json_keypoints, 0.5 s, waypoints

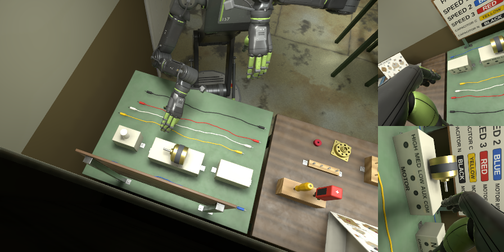R 498 -351 137, 9 -62 -78, 100 3 9, 96, tips 15 -12 123, 21 106 124, 4 106 125, -13 107 122, -28 104 102. L 425 -39 413, 0 0 -100, -100 0 0, 96, tips 15 12 123, 21 -106 124, 4 -106 125, -13 -107 122, -28 -104 102. Base. Camera 903 -309 1057, -36 6 -93, 9 100 2
{"right": {"points": [487.1, -276.1, 230.1, 439.8, -352.3, 131.6, 555.3, -349.1, 141.9], "thumb": [15.0, -12.1, 123.1], "index": [21.1, 105.7, 124.2], "middle": [4.0, 106.4, 125.3], "ring": [-12.5, 106.7, 121.6], "little": [-28.1, 104.4, 102.2]}, "left": {"points": [425.0, -39.5, 533.1, 366.7, -39.5, 413.2, 482.7, -39.4, 412.9], "thumb": [15.1, 12.0, 123.1], "index": [21.1, -105.7, 124.2], "middle": [4.0, -106.2, 125.3], "ring": [-12.5, -106.9, 121.5], "little": [-28.1, -104.4, 102.2]}, "base": [0.0, 0.0, 0.000]}

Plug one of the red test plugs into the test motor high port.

{"right": {"points": [483.4, -278.8, 208.7, 423.5, -352.8, 115.4, 539.5, -355.0, 114.9], "thumb": [14.9, -12.0, 123.1], "index": [21.1, 105.6, 124.3], "middle": [3.9, 106.3, 125.3], "ring": [-12.6, 106.7, 121.6], "little": [-28.2, 104.3, 102.2]}, "left": {"points": [425.0, -39.6, 532.7, 366.8, -39.6, 412.8, 482.8, -39.5, 412.6]}}
